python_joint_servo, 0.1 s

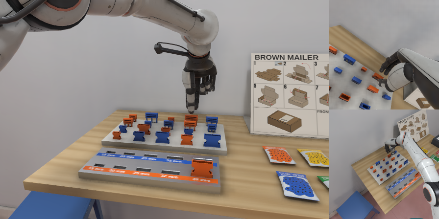R joints 32 44 56 7 54 -50, 780 -360 92, 2 0 -100, 99 -12 2, 23, tips 21 44 177, 34 88 178, 9 89 178, -14 57 93, -30 56 84. Torso joints 345. Base. Camera 3 -318 318, 95 7 -30, 7 -100 -1
arm.servo_j([0.561, 0.762, 0.984, 0.118, 0.946, -0.865])
arm.gripper.move(0.023)
arm.move_thumb(0.021, 0.044, 0.177)
arm.move_index(0.034, 0.088, 0.178)
arm.move_middle(0.009, 0.089, 0.178)
arm.move_ring(-0.014, 0.057, 0.093)
arm.move_little(-0.030, 0.056, 0.084)
torso.move(0.345)
base.move(0.000, 0.000, 0.000)

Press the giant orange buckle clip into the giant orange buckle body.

arm.servo_j([0.555, 0.786, 0.976, 0.141, 0.908, -0.862])
arm.gripper.move(0.024)
arm.move_thumb(0.021, 0.043, 0.177)
